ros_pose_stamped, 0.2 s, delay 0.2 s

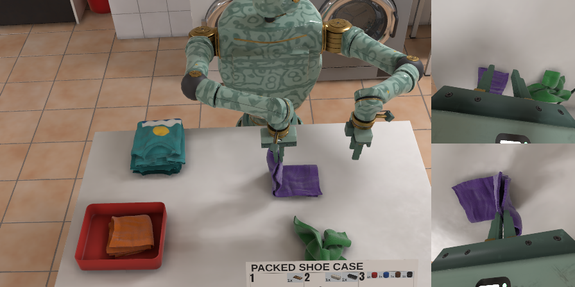R 551 7 121, 0 1 -100, 2 -100 -1, 5. L 572 246 164, 0 -9 -100, 100 2 0, 37. Base. Camera 1807 -69 1455, -71 -7 -71, -2 100 -8
right_pose: {position: {x: 0.5512, y: 0.0070, z: 0.1209}, orientation: {x: -1.000, y: -0.011, z: -0.002, w: 0.004}}
right_gripper: {position: 0.0046}
left_pose: {position: {x: 0.5722, y: 0.2455, z: 0.1641}, orientation: {x: 0.700, y: 0.713, z: -0.032, w: 0.033}}
left_gripper: {position: 0.0366}
base: {forward: 0.0000, left: 0.0000, turn_left: 0.000}

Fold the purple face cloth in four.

right_pose: {position: {x: 0.5510, y: 0.0072, z: 0.1205}, orientation: {x: -1.000, y: -0.011, z: -0.002, w: 0.002}}
right_gripper: {position: 0.0000}
left_pose: {position: {x: 0.5721, y: 0.2458, z: 0.1640}, orientation: {x: 0.700, y: 0.713, z: -0.032, w: 0.033}}
base: {forward: 0.0000, left: 0.0001, turn_left: 0.000}
